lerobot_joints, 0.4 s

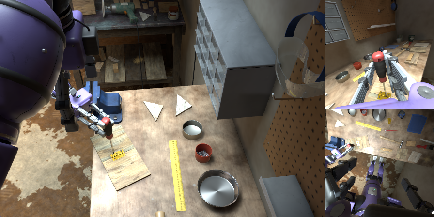R joints 128 46 -65 80 -56 115 -107, 411 6 627, 1 0 -100, 0 -100 0, 128. L joints 65 100 -119 113 -121 -55 10, 403 323 191, 70 -70 -15, -71 -71 3, 31. Torso joints 554. Camera 526 -418 1042, 8 68 -73, 99 -11 0
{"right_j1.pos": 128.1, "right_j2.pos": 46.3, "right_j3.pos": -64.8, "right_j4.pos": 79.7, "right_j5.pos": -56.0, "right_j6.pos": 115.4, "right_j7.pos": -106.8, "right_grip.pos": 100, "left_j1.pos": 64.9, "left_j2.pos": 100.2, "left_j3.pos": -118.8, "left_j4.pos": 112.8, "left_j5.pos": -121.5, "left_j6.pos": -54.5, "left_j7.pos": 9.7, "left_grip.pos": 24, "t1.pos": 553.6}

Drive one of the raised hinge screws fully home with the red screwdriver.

{"right_j1.pos": 128.6, "right_j2.pos": 46.6, "right_j3.pos": -64.7, "right_j4.pos": 80.0, "right_j5.pos": -56.0, "right_j6.pos": 115.6, "right_j7.pos": -106.4, "right_grip.pos": 100, "left_j1.pos": 53.1, "left_j2.pos": 97.3, "left_j3.pos": -112.3, "left_j4.pos": 135.9, "left_j5.pos": -70.1, "left_j6.pos": -66.4, "left_j7.pos": -36.8, "left_grip.pos": 0, "t1.pos": 550.9}
